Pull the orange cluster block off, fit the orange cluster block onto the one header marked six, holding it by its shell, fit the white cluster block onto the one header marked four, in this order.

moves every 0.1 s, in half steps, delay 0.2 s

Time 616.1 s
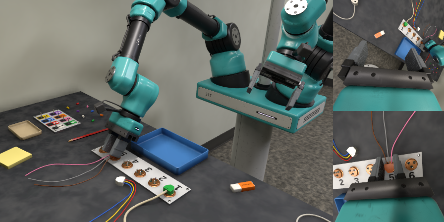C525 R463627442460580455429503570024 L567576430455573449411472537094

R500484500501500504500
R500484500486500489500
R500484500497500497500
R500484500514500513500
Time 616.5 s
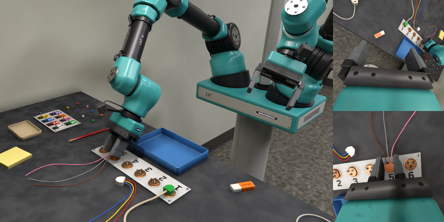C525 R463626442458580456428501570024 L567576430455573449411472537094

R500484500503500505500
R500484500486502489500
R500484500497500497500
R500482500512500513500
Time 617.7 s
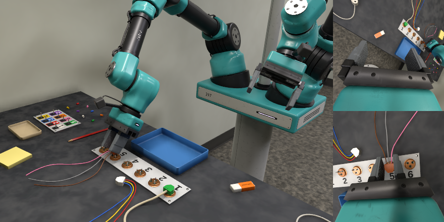C525 R463623442458580457428500570024 L567576430455573449411472537094

R502504502
hold
hold
hold
R500486500
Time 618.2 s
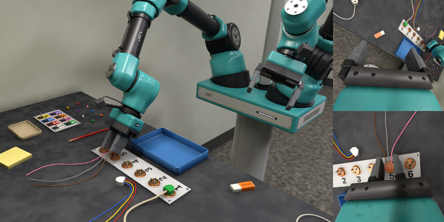C525 R464624442458580457428500570024 L567576430455573449411472537094

R497470503
R482470517
R467480532502500500500
R459490540
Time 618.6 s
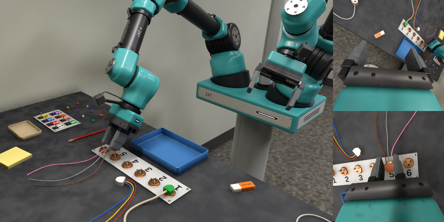C525 R461619444458580457428500570024 L567576430455573449411472537094

R461500539
R472512527
R487520514
R497524503
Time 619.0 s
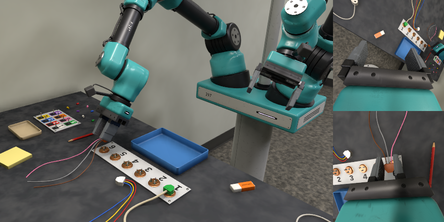C525 R454619451458580457428499570024 L567576430455573449411472537094

R498522502
R498514500
hold
hold
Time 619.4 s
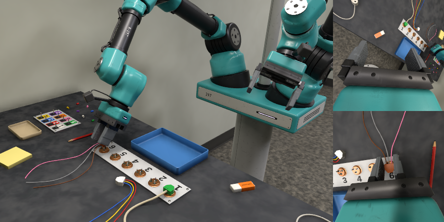C525 R454623452458580457428499570024 L567576430455573449411472537094

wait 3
R500498500
hold
R500498500
hold
hold
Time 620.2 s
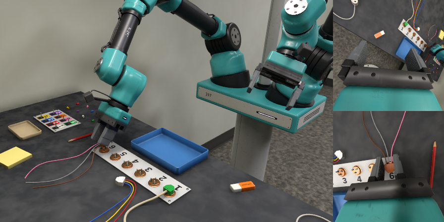C525 R454623451458580457428499570024 L567576430455573449411472537094

R500506500
R500512500
R500514500
R500512500
R500514500
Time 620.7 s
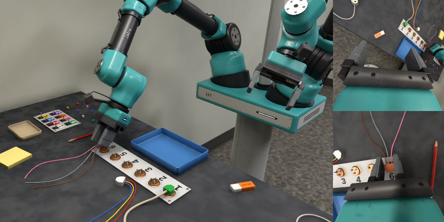C525 R454625451458580457428499570024 L567576430455573449411472537094

R500516500
hold
R500514500
hold
hold
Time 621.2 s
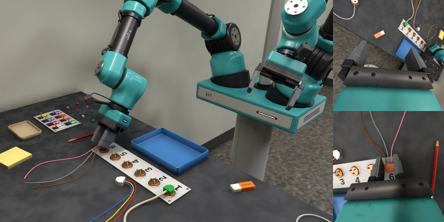C525 R454625451458580457428499570024 L567576430455573449411472537094

R500518500495500495500
R500520500491500492500
R500520500503500503500
R500522498516500514500
R500522500505500503500
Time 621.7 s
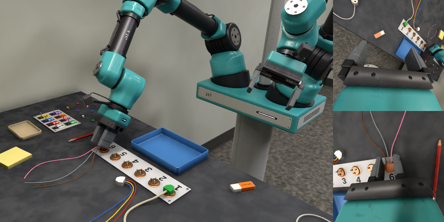C525 R454626452458579456428501570024 L567576430455573449411472537094

R498522500488500487500
R500522500499500496500
R500522500514500511500
R500524500503500503500
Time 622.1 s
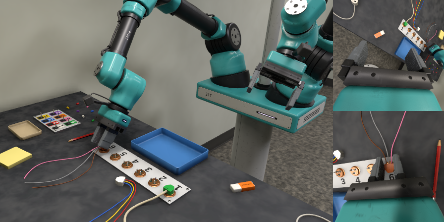C525 R454626451458579456428501570024 L567576430455573449411472537094

R498524500488500487500
R498524500499500496500
R500524500514500511500
R500526500503500503500
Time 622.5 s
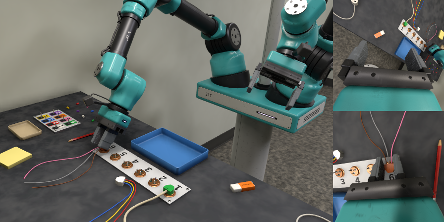C525 R454626451457580457428499570024 L567576430455573449411472537094

R498526500488500487500
R500526500495500493500
R500526500510500508500
R500526500509500506500
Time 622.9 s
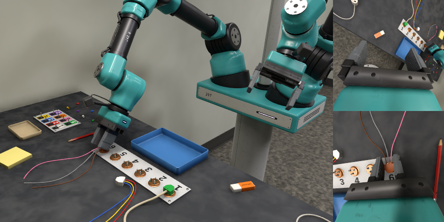C525 R454627451458579456428501570025 L567576430455573449411472537094

R500526500500500498500
R500518500
R500508500
R500500500
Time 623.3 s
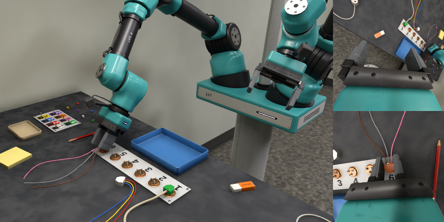C525 R454627451457579457428499570024 L567576430455573449411472537094

R500494500
hold
hold
R500496500500500498520 L482508496504490501460
R500500500 L462518494508480500460
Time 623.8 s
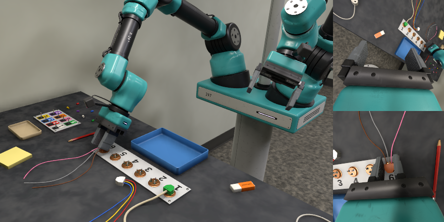C525 R454627451457580457428499570024 L567576430455573449411472537094

L449528491511472498460
R502500502500500500500 L439532489513468499460
R500484502 L435532488514466501463
R500466502 L435532488512464501500
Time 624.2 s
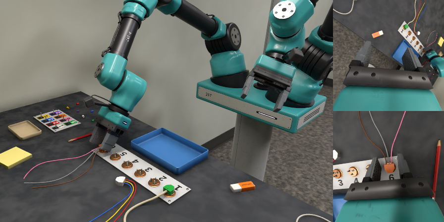C525 R454627451458580457428499570044 L558581428465577447406470520068

R499452514 L435534488513464499500
R496448530 L435532490515466499500
R490446555 L435532488514464501500
R486448577 L435534490514464501500
